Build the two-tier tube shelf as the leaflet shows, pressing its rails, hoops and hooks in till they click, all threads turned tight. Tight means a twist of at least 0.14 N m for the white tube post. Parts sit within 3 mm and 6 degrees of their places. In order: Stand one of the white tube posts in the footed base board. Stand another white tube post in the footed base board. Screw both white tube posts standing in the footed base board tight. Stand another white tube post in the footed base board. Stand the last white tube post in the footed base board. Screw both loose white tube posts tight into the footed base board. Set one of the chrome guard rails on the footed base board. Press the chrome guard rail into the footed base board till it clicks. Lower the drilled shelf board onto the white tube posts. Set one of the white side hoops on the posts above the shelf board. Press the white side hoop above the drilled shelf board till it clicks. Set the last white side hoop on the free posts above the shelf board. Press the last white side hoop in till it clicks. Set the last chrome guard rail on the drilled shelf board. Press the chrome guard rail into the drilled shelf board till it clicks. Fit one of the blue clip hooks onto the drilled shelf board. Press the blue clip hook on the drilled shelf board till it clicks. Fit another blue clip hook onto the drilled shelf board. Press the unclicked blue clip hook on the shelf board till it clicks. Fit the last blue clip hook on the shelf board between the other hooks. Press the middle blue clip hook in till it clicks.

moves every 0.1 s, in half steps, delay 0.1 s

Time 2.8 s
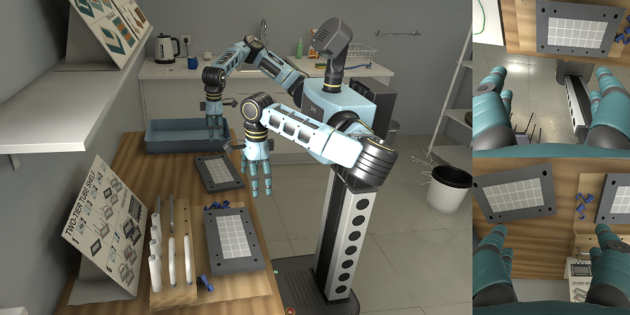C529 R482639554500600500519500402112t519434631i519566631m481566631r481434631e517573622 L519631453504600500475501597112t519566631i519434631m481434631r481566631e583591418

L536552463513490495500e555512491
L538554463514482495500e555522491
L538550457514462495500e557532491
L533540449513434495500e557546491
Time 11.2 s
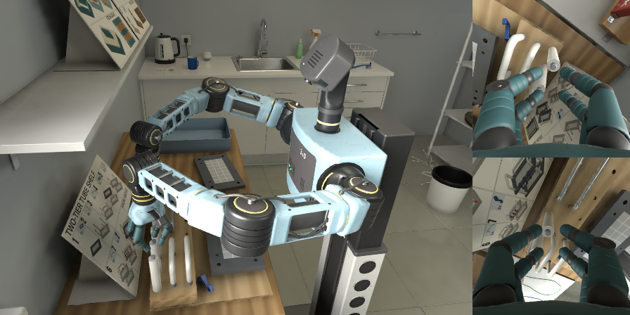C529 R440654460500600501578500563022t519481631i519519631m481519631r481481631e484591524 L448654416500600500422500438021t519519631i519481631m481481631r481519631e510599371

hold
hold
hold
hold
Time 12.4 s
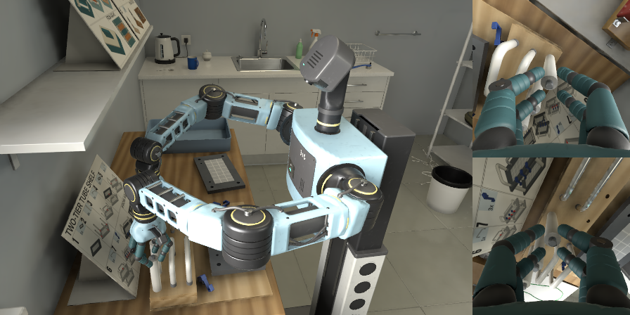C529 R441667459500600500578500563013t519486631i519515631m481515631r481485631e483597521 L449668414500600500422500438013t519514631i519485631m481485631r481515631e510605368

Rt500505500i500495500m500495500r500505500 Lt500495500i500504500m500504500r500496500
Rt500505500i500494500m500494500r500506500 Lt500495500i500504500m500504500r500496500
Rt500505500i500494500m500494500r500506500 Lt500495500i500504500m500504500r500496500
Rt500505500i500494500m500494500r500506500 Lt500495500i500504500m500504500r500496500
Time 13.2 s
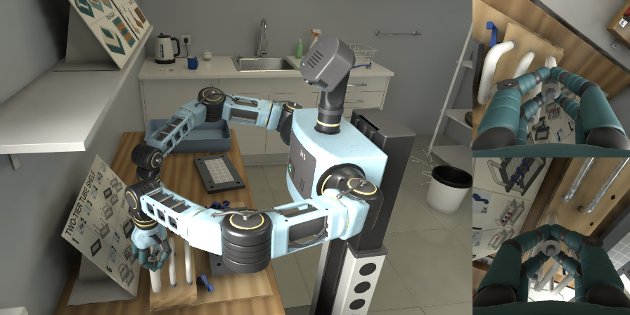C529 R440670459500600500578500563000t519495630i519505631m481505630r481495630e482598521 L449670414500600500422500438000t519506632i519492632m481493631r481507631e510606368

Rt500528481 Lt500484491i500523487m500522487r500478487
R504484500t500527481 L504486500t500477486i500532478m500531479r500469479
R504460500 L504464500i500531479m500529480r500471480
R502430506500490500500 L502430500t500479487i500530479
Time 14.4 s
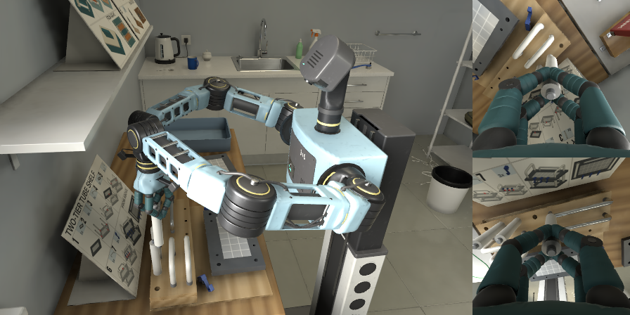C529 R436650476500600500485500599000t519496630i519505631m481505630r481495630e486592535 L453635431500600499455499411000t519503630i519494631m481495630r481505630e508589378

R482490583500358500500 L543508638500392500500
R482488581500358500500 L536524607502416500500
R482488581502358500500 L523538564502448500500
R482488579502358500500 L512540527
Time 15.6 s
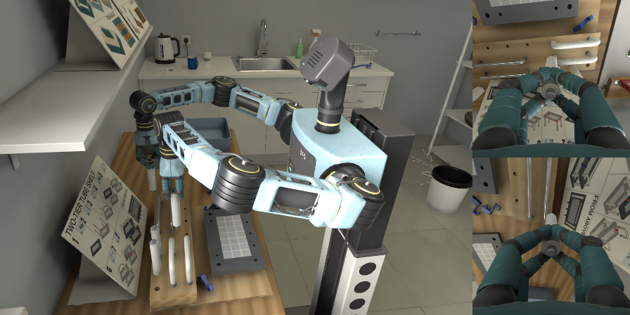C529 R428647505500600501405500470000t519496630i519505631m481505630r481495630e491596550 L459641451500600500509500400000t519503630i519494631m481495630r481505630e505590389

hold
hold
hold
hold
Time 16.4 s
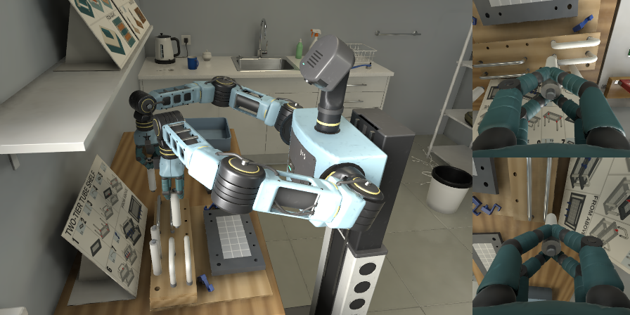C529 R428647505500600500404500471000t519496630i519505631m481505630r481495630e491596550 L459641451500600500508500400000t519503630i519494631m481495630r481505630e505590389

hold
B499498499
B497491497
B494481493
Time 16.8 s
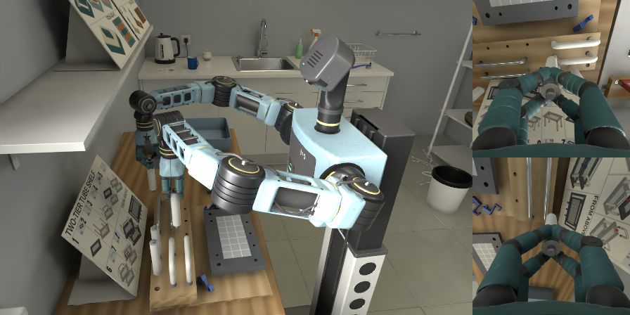C529 R429647506500600501404500471000t519496630i519505631m481505630r481495630e492596551 L459641452500600500508500400000t519503630i519494631m481495630r481505630e505590391

B491471489
B488462486
B486454483
B483448480
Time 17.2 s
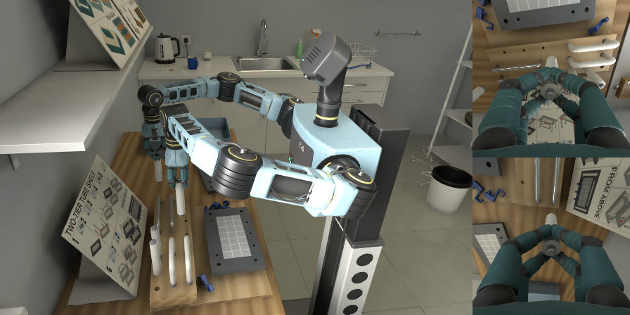C529 R433647527500600501403500475000t519496630i519505631m481505630r481495630e497596569 L461641472500600500504500400000t519503630i519494631m481495630r481505630e505590409

B482443478
B480440477
B480437476
B479437476
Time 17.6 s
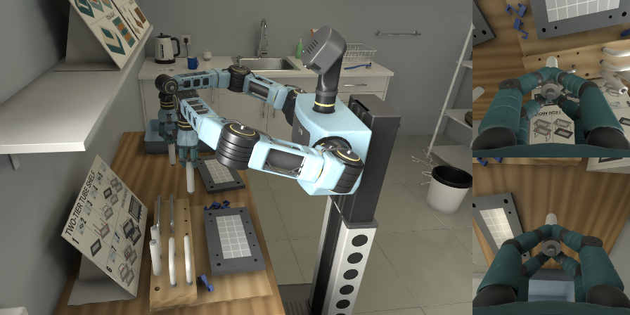C529 R441647561500600500402500481000t519496630i519505631m481505630r481495630e508596599 L466641505500600500498500400000t519503630i519494631m481495630r481505630e505590439

B480439477
B481443478
B483448480
B485454483
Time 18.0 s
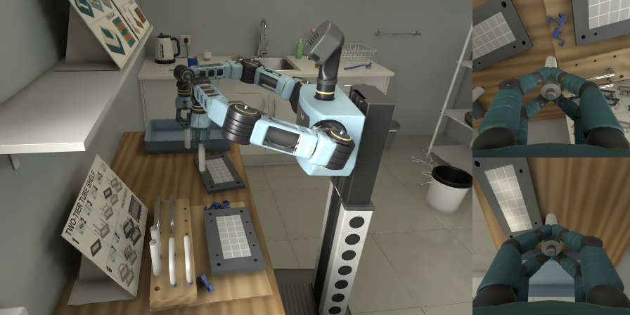C529 R452647595500600500401500487000t519496630i519505631m481505630r481495630e521596628 L473641537500600500492500400000t519503630i519494631m481495630r481505630e508590468

B488461486
B491470488
B494480492
B497490496
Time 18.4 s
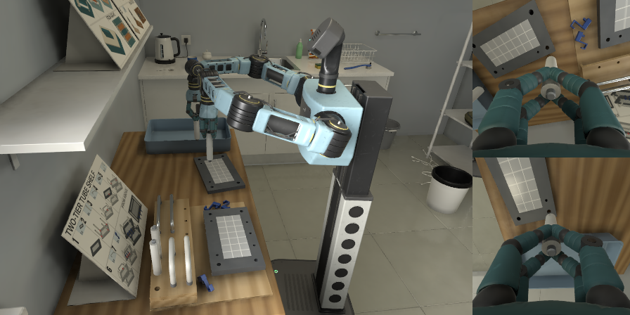C529 R458647613500600500400500491000t519496630i519505631m481505630r481495630e528596643 L478641554500600500488500401000t519503630i519494631m481495630r481505630e510590484

hold
hold
hold
hold
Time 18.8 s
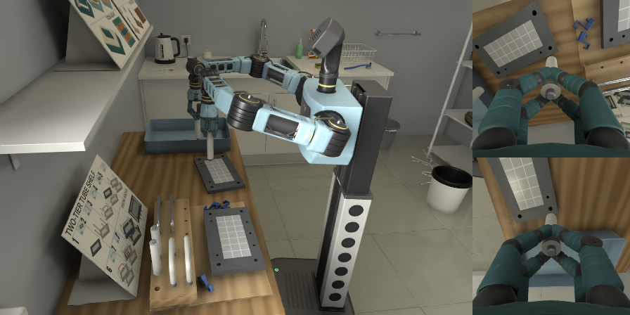C529 R458647613500600501400500491000t519496630i519505631m481505630r481495630e529596644 L477641554500600500488500401000t519503630i519494631m481495630r481505630e510590484

hold
hold
hold
hold
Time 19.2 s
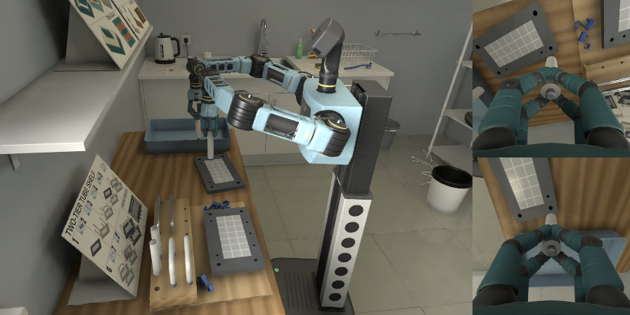C529 R458647614500600500400500491000t519496630i519505631m481505630r481495630e529596645 L478641555500600500488500401000t519503630i519494631m481495630r481505630e510590485

hold
hold
hold
R504518499 L504524499
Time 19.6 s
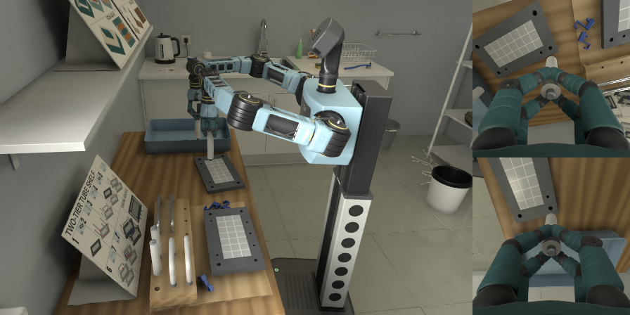C529 R458647614500600500400500491000t519496630i519505631m481505630r481495630e529596645 L478641555500600500488500401000t519503630i519494631m481495630r481505630e510590485

R504540501 L504552499
R504568501 L506586499
R502584504 L506608499
R504588501 L506610501
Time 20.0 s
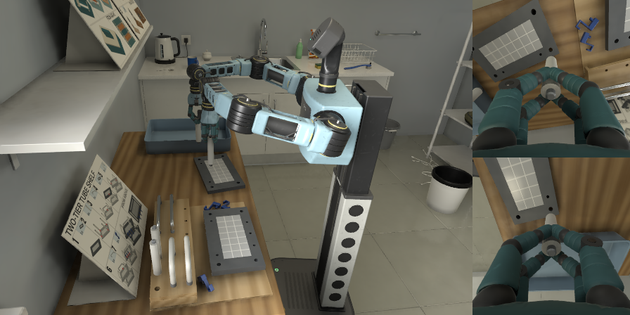C529 R459656614500600500400500491000t519496630i519505631m481505630r481495630e529599645 L478653555500600500488500401000t519503630i519494631m481495630r481505630e509595485

R504584501 L504602499
R504570499 L504584499
R504556499 L506568497
R504534498 L504544498
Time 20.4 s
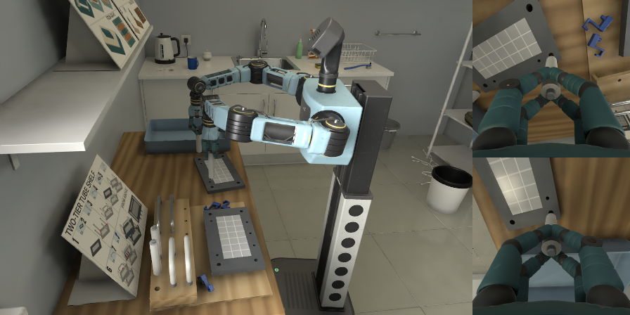C529 R459668615500600500400500491000t519496630i519505631m481505630r481495630e529603646 L478667555500600500488500401000t519503630i519494631m481495630r481505630e508600485

hold
hold
hold
hold
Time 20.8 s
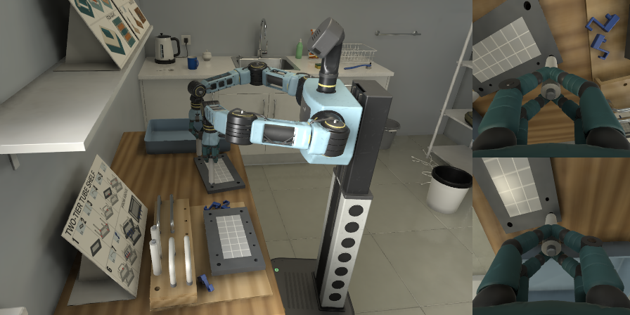C529 R459671615500600500400500491000t519496630i519505631m481505630r481495630e528605646 L478671555500600500488500401000t519503630i519494631m481495630r481505630e508603485

hold
hold
L501498496
R502498498
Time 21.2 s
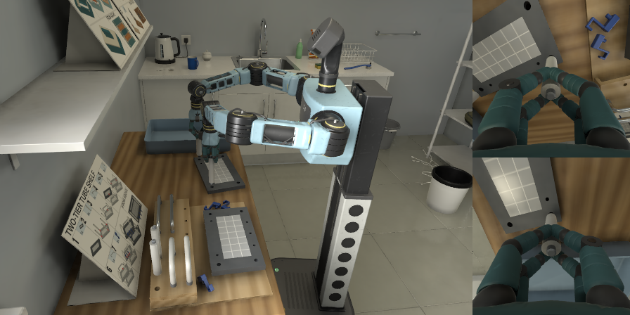C529 R459671615500600500400500491000t519496630i519505631m481505630r481495630e528605646 L478671555500600500488500401000t519503630i519494631m481495630r481505630e508603485

hold
hold
R504508498 L504510498502500500500
R504516499 L504518498
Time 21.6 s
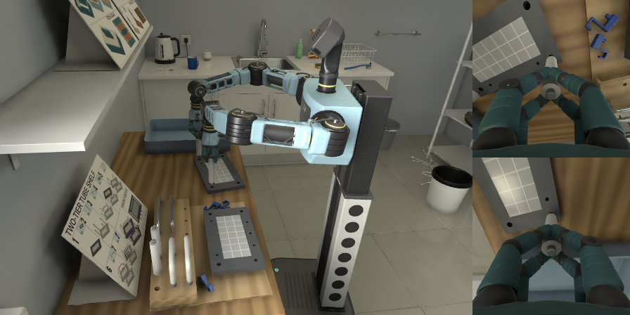C529 R459671615500600500400500491000t519496630i519505631m481505630r481495630e528605646 L478671555500600500488500401000t519503630i519494631m481495630r481505630e508603485

R504518499 L503520496
L503510496502500500500
hold
hold
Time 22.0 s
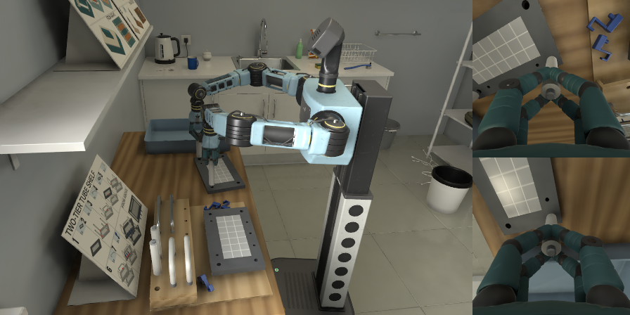C529 R459674615500600500400500491000t519496630i519505631m481505630r481495630e528606646 L478674555501600501488501401000t519503630i519494631m481495630r481505630e508604484

hold
hold
R501498496 L500500500
R503500496 L500502500
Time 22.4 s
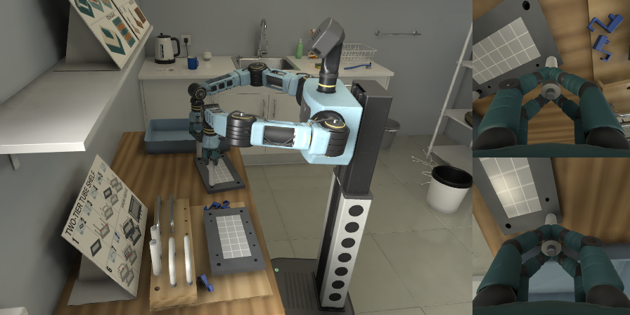C529 R459674615500600500400500491000t519496630i519505631m481505630r481495630e528606646 L478674555501600501488501401000t519503630i519494631m481495630r481505630e507604484

R503502496 L500506500
R504504498 L502506498
R502506498 L502508498
R502506498 L502508498
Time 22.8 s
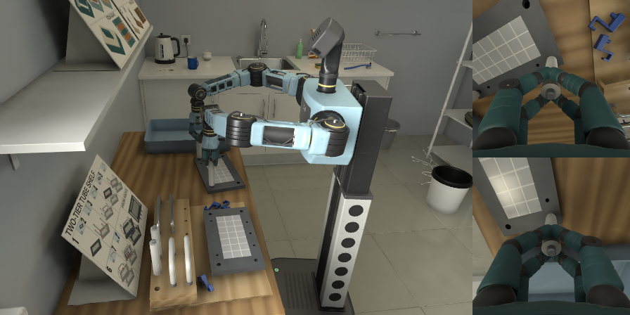C529 R459675614500600500400500491000t519496630i519505631m481505630r481495630e528607646 L478675555501600501488501401000t519503630i519494631m481495630r481505630e507605485

hold
R502502498 Lt500473481m500537468
hold
L502500498
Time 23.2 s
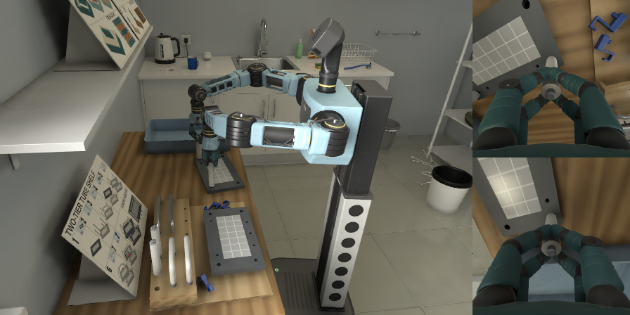C529 R459675614500600500400500491000t519496630i519505631m481505630r481495630e528607645 L478676555501600501488501401000t519503630i519494631m481495630r481505630e507605485

hold
hold
R502498498500546500500 L502498498498548502500
R500500498500594500500e497496494 L502496498498596502500
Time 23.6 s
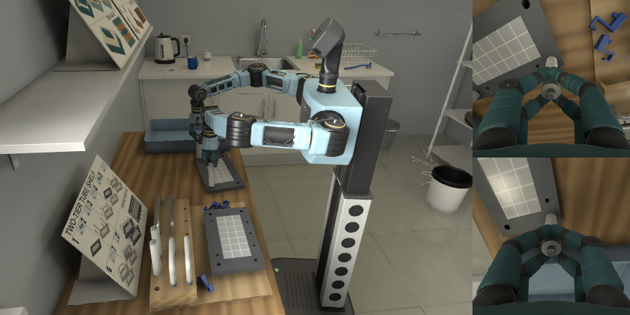C529 R459675614500600500400500495000t519496630i519505631m481505630r481496630e528607645 L478676555500600501484501401000t519503630i519494631m481495630r481505630e507606485

R500500498500632500500 L502496498498634502500
R500500498500646502500 L502498498498646500500
R502498498500650502500 L502498498498648500500
R502498498500650502500 L502498498500650500500
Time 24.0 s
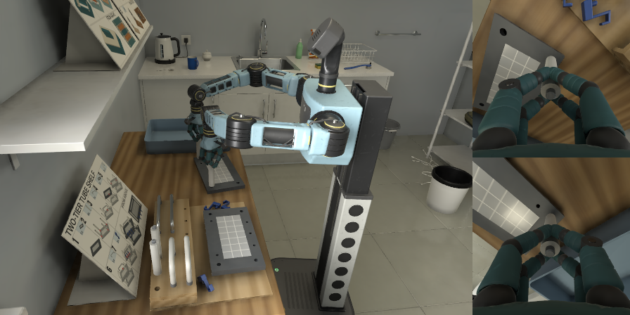C529 R458676615500600501425500566000t519496630i519505631m481505630r481496630e528606645 L478676555500600500419500441000t519503630i519494631m481495630r481505630e507607485

R502498498500650502500e498496496 L502498498500650500500
R501500496500650500500 L501498496500650500500
R501498496500650502500 L502498498500650500500
R502498498500650502500 L502498498500652500500
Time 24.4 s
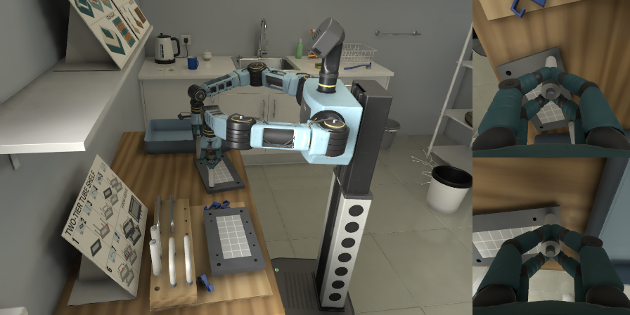C529 R459676615500600501499499600000t519496630i519505631m481505630r481496630e528606645 L478676555500600500402500521000t519503630i519494631m481495630r481505630e507607485

R502498498500650502500e498494496 L502498498500652500500
R502498498500652502500 L501498496500652500500
R502498498500652502500 L501498496500650500500
R500498498500650502500 L501498496502650500500
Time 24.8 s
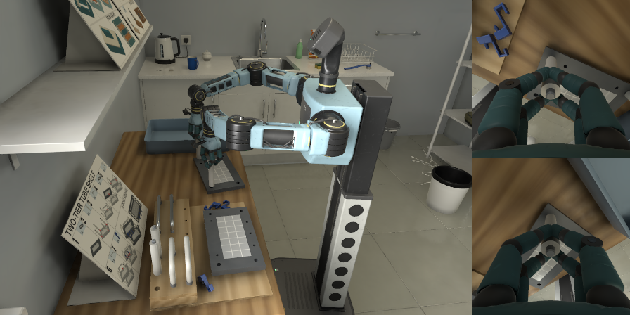C529 R459676615500600501575500567000t519496630i519505631m481505630r481496630e528605645 L478676555500600499452501588000t519503630i519494631m481495630r481505630e507608485

R500500498500650502500 L501498496502650500500
R500500498500650500500 L501498496500650500500
R502500498500650500500e497492494 L502498498500650500500
R502498500498650500500 L502500498500650500500
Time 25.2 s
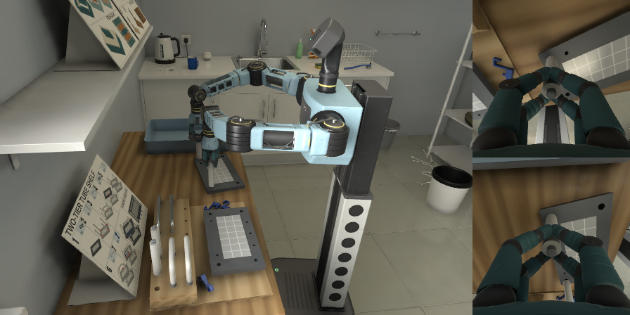C529 R458676614500600501599500489000t519496630i519505631m481505630r481496630e527605644 L478676555500600500533500594000t519503630i519494631m481495630r481505630e507609485

R502498500500650502500 L502500498500652500500
R502498500500650502500 L502500498500652500500
R502498498500652500500 L502498498500652500500
R502498498500652500500 L502498498500650500500
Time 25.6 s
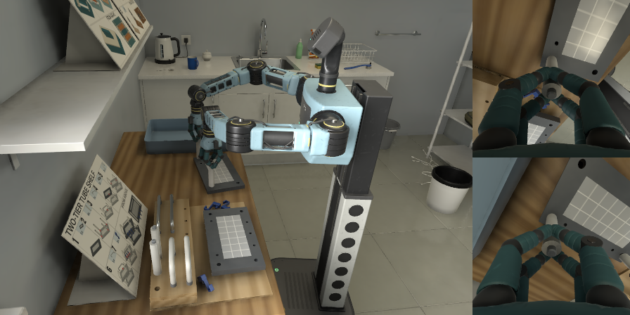C529 R459676614500600500557501418000t519496630i519505631m481505630r481496630e527604644 L478676555500600500593500537000t519503630i519494631m481495630r481505630e507609485

R502498498500652500500 L502498498500650500500
R502500498500650502500t500526482i500461467m500461467r500538467e497490494 L502500498500650500500t500474481i500539467r500463469
R502500498500650502500t500519488i500469478m500470478r500530478 L502500498500652500500t500482488i500531478m500529479r500472480
R502500498500642502500t500503497i500490493m500491493r500509493 L502500498500644500500t500498497i500511493m500509494r500491494
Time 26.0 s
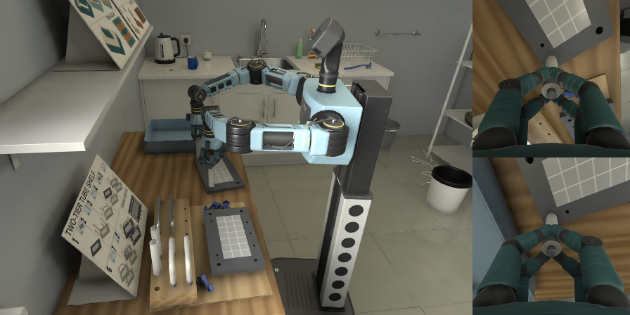C529 R459676614500600501486501401000t519496630i519505631m481505630r481496630e527603644 L478676555500600500594500465000t519503630i519494631m481495630r481505630e507610485

R502500498500604500500t500491501i500507500m500507500r500492500 L502500498500604500500t499510501i500494500m500493501r500508501
Rt500491502i500509501m500509501r500490501 Lt499510501i500492500m500491501r500509501
Rt500493501 Li500493501
Ri500506501r500495501 L504498498500506500500t500504501i500495501
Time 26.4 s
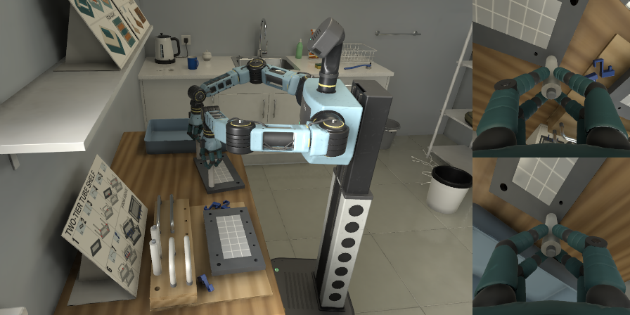C529 R458676614500600501436501423009t519487631i519512631m481512631r481488631e527602644 L478676555500600500560500420009t518513631i519488631m481488631r481512631e507610485

hold
Ri500501500m500501500
L502498498
R502496498500474500500 L502498498500472500500
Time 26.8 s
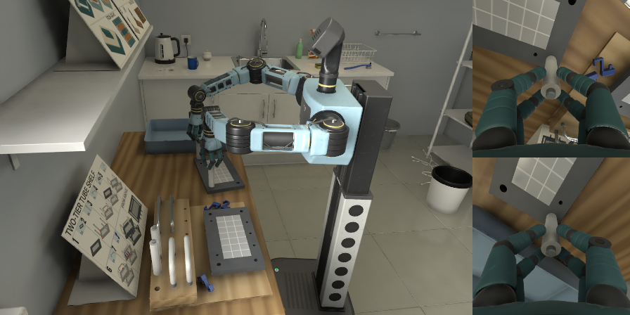C529 R458676614500600501436500423013t519486631i519514631m481514631r481486631e527602644 L478676555500600500560500420012t518514631i519486631m481486631r481514631e507610485

R502496498500426500500 L502498498500426500500
R504496498500380500500 L502496498500380500500
R504498499500354500500 L502496498502354500500e500494500
R504498499500344500500 L502498498502344500500
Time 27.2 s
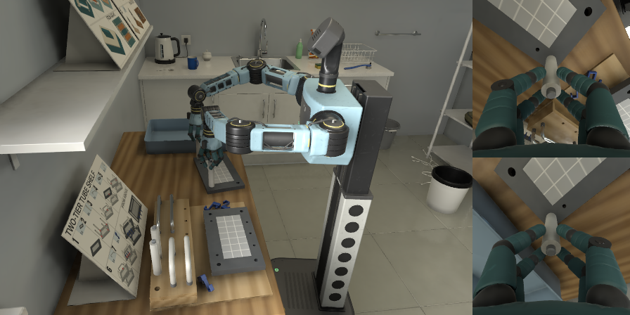C529 R458676614500600500483500401013t519486631i519514631m481514631r481486631e527603644 L478676555500600500592500461013t518514631i519486631m481486631r481514631e507610485

R502498498500342500500 L502498498500342500500
R502498498502342500500 L502500498500340500500
R502498498502342500500e495500495 L502500498500340500500
R504498498502340500500 L502500498500340502500
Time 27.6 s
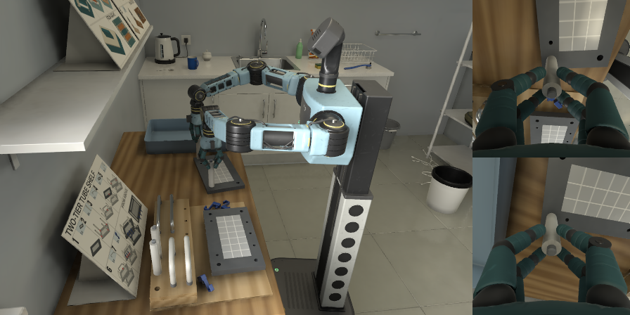C529 R458676615500600500566500425013t519486631i519514631m481514631r481486631e527604645 L478676555500600500588500547013t518514631i519486631m481486631r481514631e507609485

R504498498500340500500 L504498498500342502500
R504498498500340500500 L504498498500342500500
R502498500500342500500 L504498498500342500500
R502498500502342500500 L502500498500342500500
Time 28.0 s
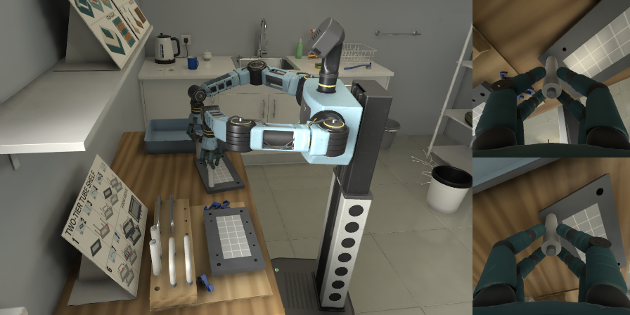C529 R459676614500600500600500494013t519486631i519514631m481514631r481486631e528604645 L478676555500600500529500596013t518514631i519486631m481486631r481514631e507609485

R502498498502342500500 L502500498500342500500
R502498498502342500500 L502498498500340500500
R502498498500340500500e498502496 L502498498500340500500e499490504
R502498498500340500500 L502498498500340502500
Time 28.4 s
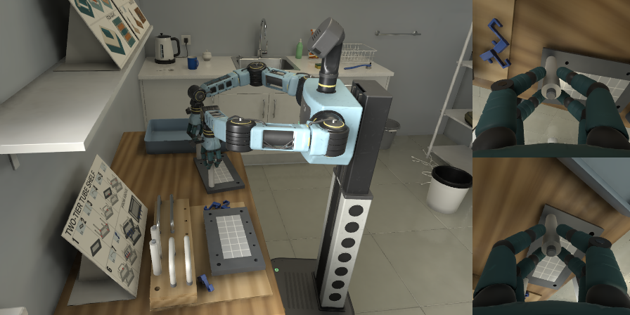C529 R458676614500600501568500574013t519486631i519514631m481514631r481486631e528605645 L478676555500600500444500583013t518514631i519486631m481486631r481514631e507609485

R504498498500340500500 L502498498500342502500
R504498498500342500500t500504500i500495500m500495500r500505500 L504498498500342500500t500494500i500505500m500505500r500495500
R502498498500342500500 L504498498500342500500
R502498498500342500500t500504500i500495500m500495500r500505500 L502500498500340500500t500494500i500505500m500505500
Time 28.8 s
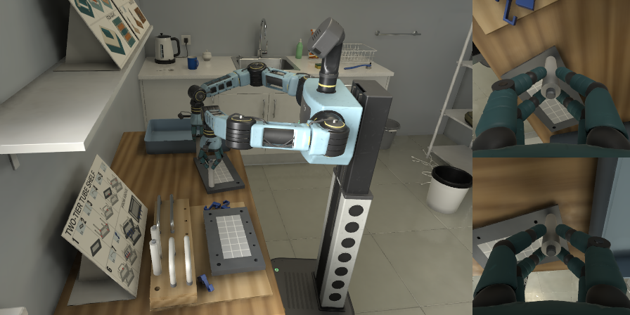C529 R459676614500600500484500599009t519488631i519512631m481512631r481488631e528606645 L478676555500600500400500508008t518511631i519488631m481488631r481512631e507607485

R502498498500342500500t500504500i500495500m500495500r500505500e498502496 L502500498500340500500t500494500i500505500m500505500r500495500
R504500499502342500500t500504500i500495500m500495500r500505500 L502500498500340500500i500505500m500505500r500495500
R502498498502340500500t500504500i500495500m500495500r500505500 L502498498500342500500i500505500m500505500r500495500
R502498498502394500500i500498500m500498500r500502500 L502498498500396500500t500492496i500510495m500510495r500491496
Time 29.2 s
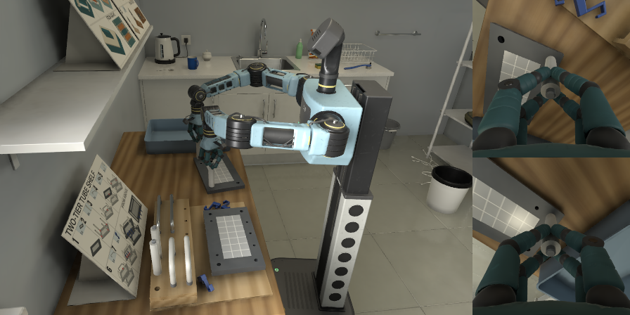C529 R459676615499600500413499550000t519492631i519507631m481507631r481493631e528606645 L478676555500600500432500427000t518506632i519492632m481493632r481507631e507606485

R502498498500490500500t500511495i500482491m500482491r500518491 L502498498500490500500t500482490i500525485m500525485r500476486
R504500498500580500500t499521487i500467477m500467477r500534477 L502500498500580500500t500474483i500536473m500536473r500466474
R502498498500634500500t499522486i500465474m500466474r500535474e497494494 L502498498502634500500t500474483i500536472m500536472r500465473
R504498498500652500500t500522486i500465474m500465474r500535474 L502498498500654500500t500473481i500539468m500538468r500463469
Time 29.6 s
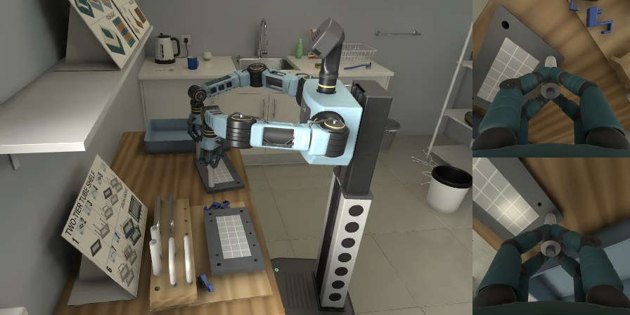C529 R459676614500600500415499553000t519495630i519505631m481505631r481495631e528607645 L478676555500600500429500430000t519504630i519494631m481495631r481505630e507607486

R502498498500658500500t500524484i500463469m500463469r500537469 L502498498500658500500t500472480i500540466m500539466r500461467
R502498498500660502500t500526482i500460465m500460465r500540465 L504498498500658500500
R502498498500660502500 L504498498500658500500
R502498498500660502500 L504498498500660500500
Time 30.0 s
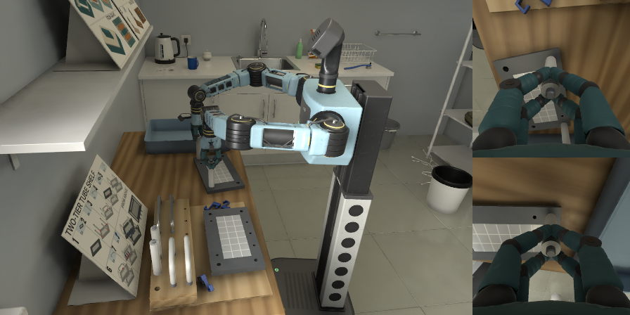C529 R459676615500600501488499599000t519496629i519505631m481505631r481495631e528606645 L478676555500600500401500511000t519503630i519494631m481496631r481505630e507608485

R502498498500660502500e495494495 L504500498500660500500
R502498498500660502500 L502500498500660500500
R502498498500658502500 L501498496500658500500
R502498498500658502500 L501498496500658500500
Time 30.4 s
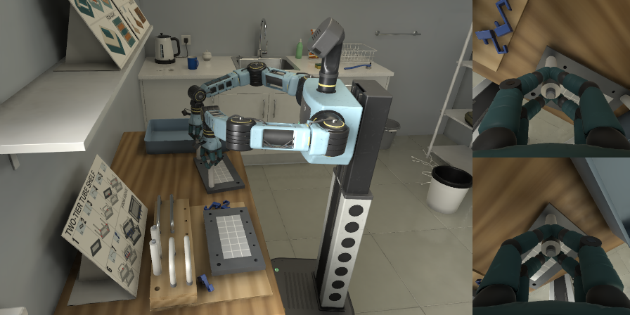C529 R459676614500600501570500571000t519496629i519505631m481505631r481496631e528605645 L478676555500600500447500585000t519503630i519494631m481496631r481505630e507608485

R502498498500658500500 L501498496500658500500
R502498498500660500500e497494494 L501500496500660500500
R502498498500660500500 L501500496500660500500
R502498500500660502500 L502500498500660500500
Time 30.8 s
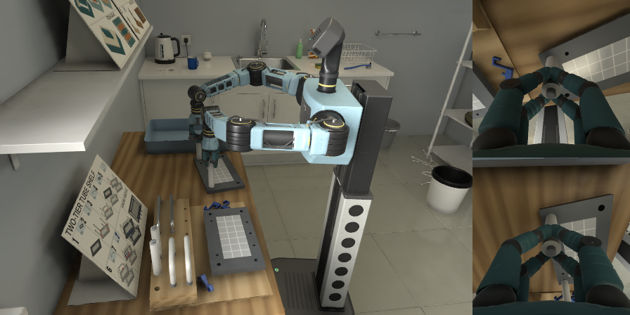C529 R459677614500600500599500490000t519496629i519505631m481505631r481496631e527605644 L478676555500600500533500594000t519503630i519494631m481496631r481505630e507609485

R502498500500658502500 L502498498500658500500
R502498500500658502500 L502498498500658500500
R502498498500658500500 L502498498500660500500
R502498498500660500500e495494493 L502500498500660498500
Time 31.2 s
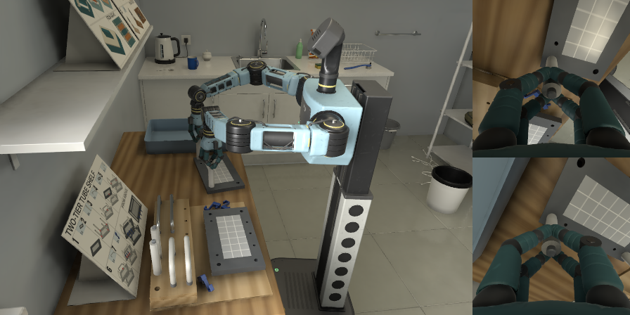C529 R459677614499600501554501416000t519496629i519505631m481505631r481496631e527604645 L478676555500600500594500534000t519503630i519494631m481496631r481505630e507610485

R502498498498660500500 L502500498500660498500
R502498498500660502500t500523485i500463470m500463470r500536470 L502498498500658500500t500475483i500537470m500536471r500465471
R502498498500660502500t500511493i500479485m500479485r500521485 L502498498500658500500t500489492i500522485m500520486r500480486
R502498498500632500500t500496500i500501498m500501498r500499498 L502498498500632500500t500505499i500500497m500499498r500501498
